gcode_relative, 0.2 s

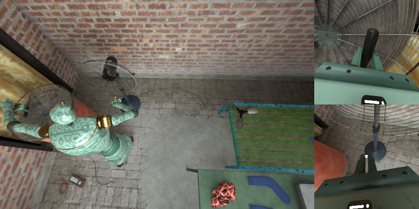R 489 -211 810, 65 17 -74, 27 -96 1, 9. L 400 685 1040, -1 0 -100, 1 100 0, 26. Base. Camera -358 -652 2359, 40 -3 -91, -17 -99 -4

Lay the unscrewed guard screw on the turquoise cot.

T1 G91 G1 X0.0 Y0.0 Z0.0 A0.0 B0.0 C0.0 S0.0
T2 G91 G1 X-0.7 Y0.6 Z-27.7 A0.0 B0.0 C0.0 S0.4
